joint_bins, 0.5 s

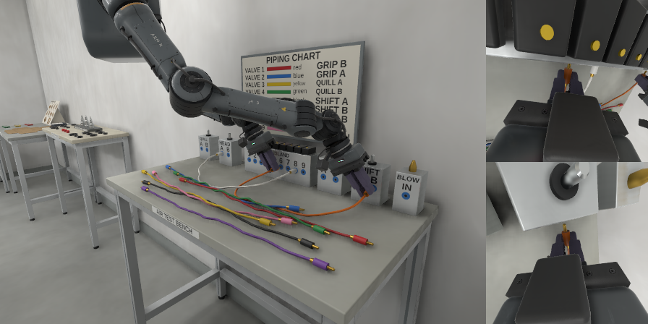R joints 27 26 -20 58 -14 -51 -11, 657 -432 57, 49 -27 -83, 49 -70 51, 14. L joints 22 -7 -60 70 1 -64 98, 471 -160 56, 43 -20 -88, 52 -74 42, 13. Torso joints 605. Base. Camera 215 -1103 344, 15 95 -26, 99 -16 -3

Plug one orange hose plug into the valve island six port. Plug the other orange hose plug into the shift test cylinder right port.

128 128 128 128 128 128 128 1 130 129 127 127 129 128 127 1 128 128 128 128
